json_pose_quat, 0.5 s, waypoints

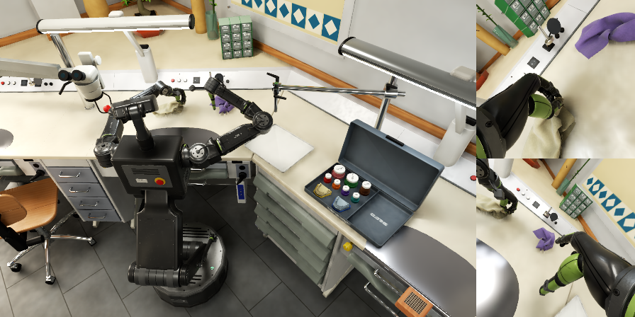R 459 -230 247, 18 2 -98, 98 8 18, 96, tips 15 -12 123, 23 106 124, 6 106 125, -10 40 66, -21 39 60. L 698 38 53, 10 -5 -99, -91 40 -11, 0, tips 17 -46 122, 23 -59 125, 5 -52 123, -10 -43 56, -22 -42 51. Base. Camera -938 -536 1235, 69 10 -71, 8 -99 -6
{"right": {"position": [0.459, -0.230, 0.247], "rotation": [0.057, 0.676, 0.732, 0.069], "gripper": 0.096, "thumb": [0.015, -0.012, 0.123], "index": [0.023, 0.106, 0.124], "middle": [0.006, 0.106, 0.125], "ring": [-0.010, 0.040, 0.066], "little": [-0.021, 0.039, 0.060]}, "left": {"position": [0.698, 0.038, 0.053], "rotation": [0.027, -0.546, 0.836, -0.046], "gripper": 0.000, "thumb": [0.017, -0.046, 0.122], "index": [0.023, -0.059, 0.125], "middle": [0.005, -0.052, 0.123], "ring": [-0.010, -0.043, 0.056], "little": [-0.022, -0.042, 0.051]}, "base": [0.000, 0.000, 0.000]}

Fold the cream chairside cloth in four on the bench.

{"right": {"position": [0.459, -0.229, 0.247], "rotation": [0.058, 0.676, 0.732, 0.069], "middle": [0.005, 0.106, 0.125]}, "left": {"position": [0.676, 0.058, 0.122], "rotation": [0.076, -0.567, 0.813, -0.111], "thumb": [0.020, -0.071, 0.107], "index": [0.020, -0.041, 0.118], "middle": [0.005, -0.042, 0.117], "ring": [-0.011, -0.043, 0.056], "little": [-0.021, -0.041, 0.051]}}
